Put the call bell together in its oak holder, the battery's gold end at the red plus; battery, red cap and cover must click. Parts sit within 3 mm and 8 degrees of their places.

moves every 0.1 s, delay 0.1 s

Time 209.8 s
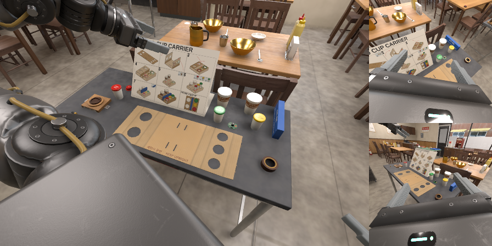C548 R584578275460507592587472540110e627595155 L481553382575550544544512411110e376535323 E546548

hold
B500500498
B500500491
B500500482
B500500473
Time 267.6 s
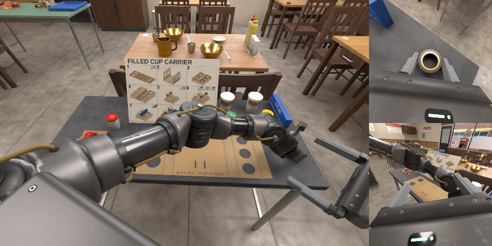C546 R564579300433507573569472566110e644596200 L614647350566570528540500408057e507582327 E527546

L500500500500500500490
L500500500500500500490
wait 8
L499496500
L497491501
L491483505500498500500
L482476508500497500500
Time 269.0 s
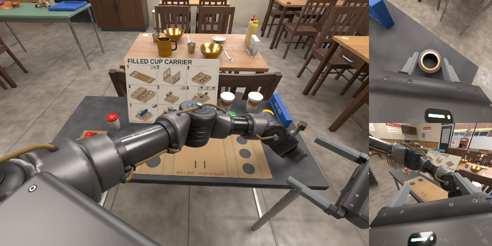C546 R564579300433507573569472566110e644596200 L613645350566570529540500408057e506581328 E527546

L470472511500495500500
L460471513500494500500
L452475513500494500500
L447479513500493500500
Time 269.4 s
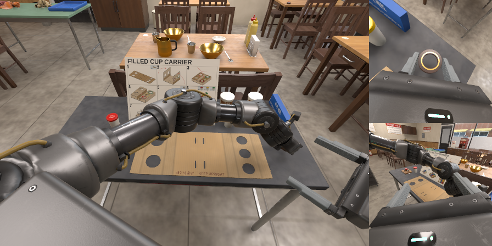C546 R564579300432507573569472566110e644596200 L601634354564569534547500411057e491576341 E527546

L445484511500493500500
L442487510500493501500
L441490509499493501500e455493519
L441491509499493501500
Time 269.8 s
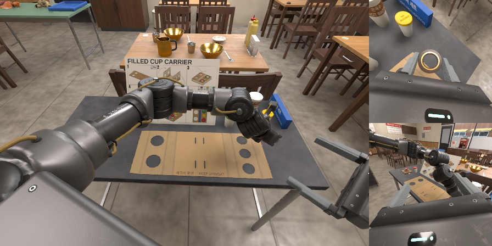C546 R564579300432507573569472566110e644596200 L578627358560569540555500416057e473574350 E527546

L441493508499493501500
L441493508499493501500
L441494508499493502500
L441495508499493502500
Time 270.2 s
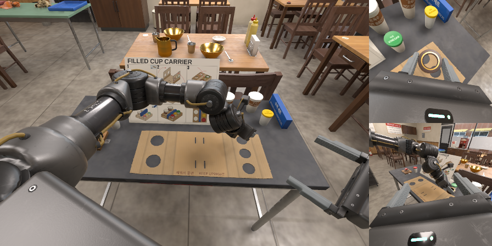C546 R564579300432507573569472566110e644596200 L555624362556570544562500422057e455571355 E527546

L441496507498493502500
L440496507498493502500
L440497506498493503500
L441498506498493503500
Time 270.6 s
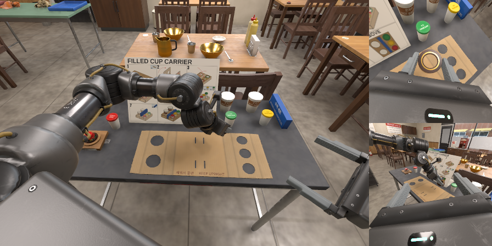C546 R564579300432507573569472566110e644596200 L534622364551572548568500427057e442569356 E527546

L440498506497493503500e454481496
L439498506498493502500e450476493
L440499506498493502500
L439500505498492501500
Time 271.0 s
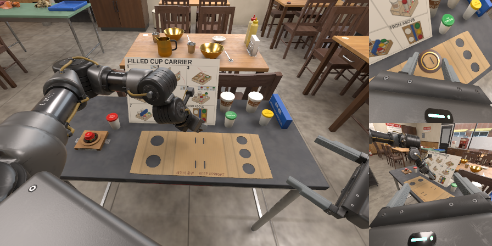C546 R564579300432507573569472566110e644596200 L511621366544574550575500434057e423563354 E527546

L439500505498493501500
L439500505499493501500
L440500505499493501500
L441501504499493501500
